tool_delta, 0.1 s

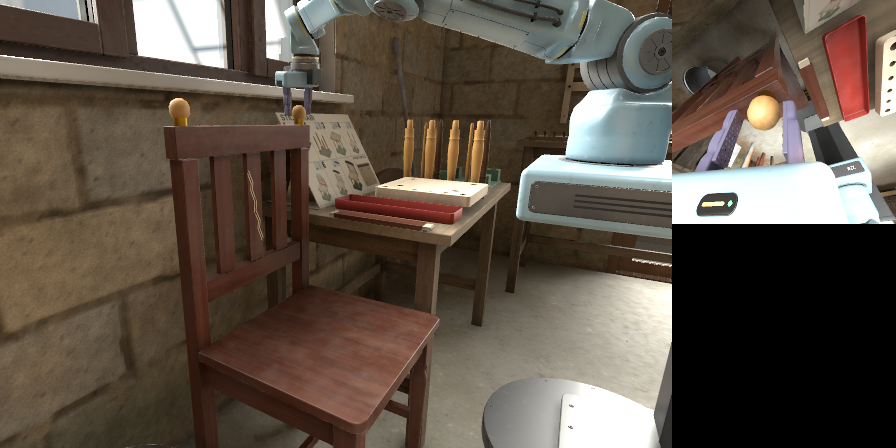R -75 -20 1034, -1 99 10, 71 -7 70, 49. Camera 892, 0 25 97, 100 -1 0

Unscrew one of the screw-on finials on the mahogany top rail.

R496498506498493524497
